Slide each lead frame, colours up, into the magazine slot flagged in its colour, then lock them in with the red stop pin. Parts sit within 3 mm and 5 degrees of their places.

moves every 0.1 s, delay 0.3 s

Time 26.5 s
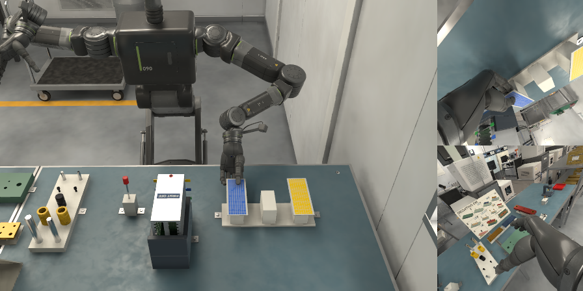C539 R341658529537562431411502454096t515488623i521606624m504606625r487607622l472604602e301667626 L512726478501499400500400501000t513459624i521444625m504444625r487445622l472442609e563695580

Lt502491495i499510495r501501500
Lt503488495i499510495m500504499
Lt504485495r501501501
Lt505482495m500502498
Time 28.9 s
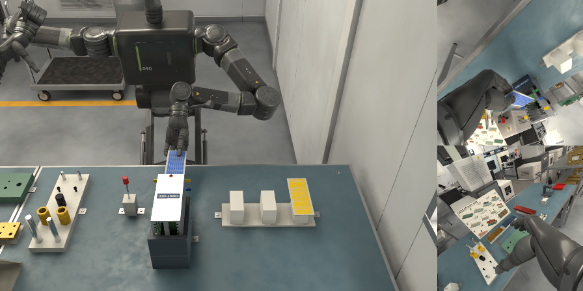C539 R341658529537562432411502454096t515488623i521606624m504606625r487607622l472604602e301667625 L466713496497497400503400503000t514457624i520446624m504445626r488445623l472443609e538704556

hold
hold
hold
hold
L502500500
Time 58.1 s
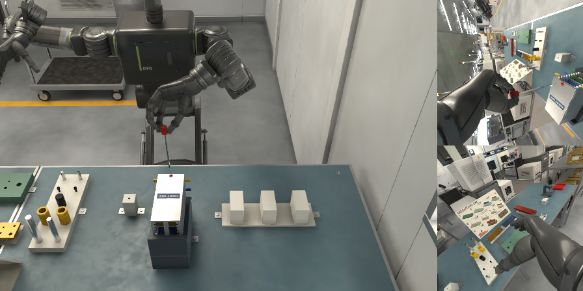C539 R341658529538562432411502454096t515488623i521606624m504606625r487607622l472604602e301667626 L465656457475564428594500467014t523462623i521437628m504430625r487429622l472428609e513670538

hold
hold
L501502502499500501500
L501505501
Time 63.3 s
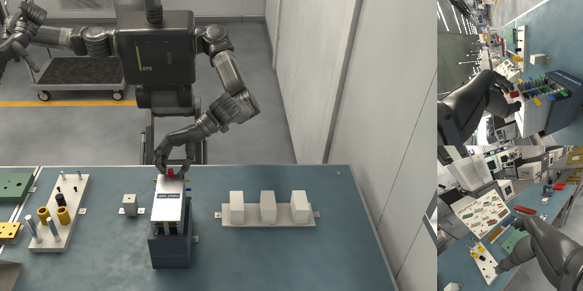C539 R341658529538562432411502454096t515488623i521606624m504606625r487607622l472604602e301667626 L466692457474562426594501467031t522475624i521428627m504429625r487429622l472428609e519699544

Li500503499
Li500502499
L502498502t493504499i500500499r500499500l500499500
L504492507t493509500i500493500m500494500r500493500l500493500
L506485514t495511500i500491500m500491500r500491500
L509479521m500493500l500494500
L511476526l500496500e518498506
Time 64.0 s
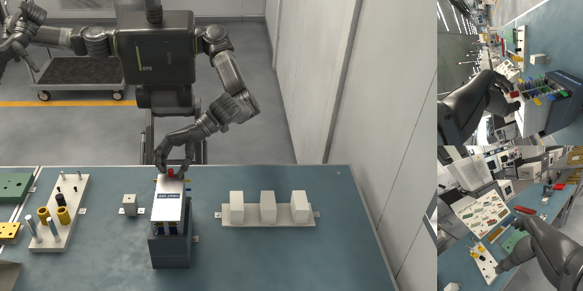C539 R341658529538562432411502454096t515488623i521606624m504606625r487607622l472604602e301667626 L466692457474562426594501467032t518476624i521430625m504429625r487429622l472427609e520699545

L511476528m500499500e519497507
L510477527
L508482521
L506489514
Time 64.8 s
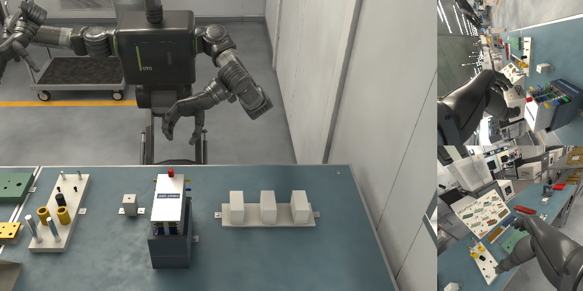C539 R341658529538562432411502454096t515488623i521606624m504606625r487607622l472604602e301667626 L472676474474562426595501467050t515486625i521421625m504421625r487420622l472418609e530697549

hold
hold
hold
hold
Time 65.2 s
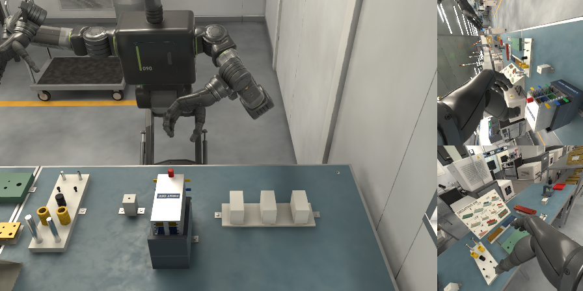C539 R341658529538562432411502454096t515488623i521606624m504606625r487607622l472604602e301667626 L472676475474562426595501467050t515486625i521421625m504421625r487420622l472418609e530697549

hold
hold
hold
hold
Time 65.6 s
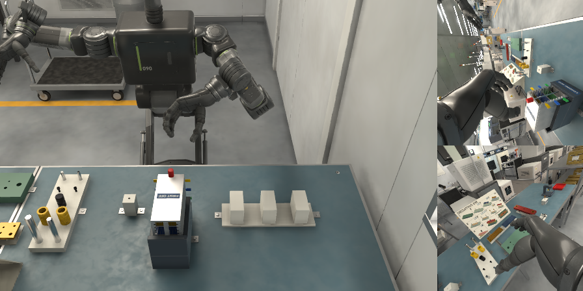C539 R341658529538562432411502454096t515488623i521606624m504606625r487607622l472604602e301667626 L472676475474562426594501467050t515486625i521421625m504421625r487420622l472418609e530697549

hold
hold
hold
hold
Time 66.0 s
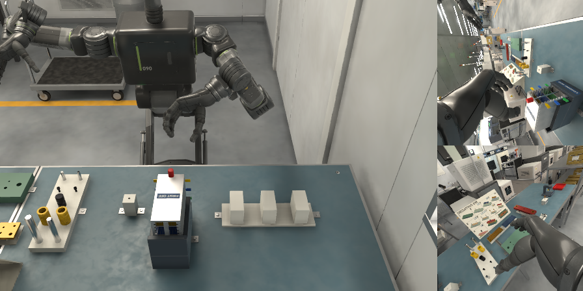C539 R341658529538562432411502454096t515488623i521606624m504606625r487607622l472604602e301667626 L472676475474562426594501467050t515486625i521421625m504421625r487420622l472418609e530697549

done
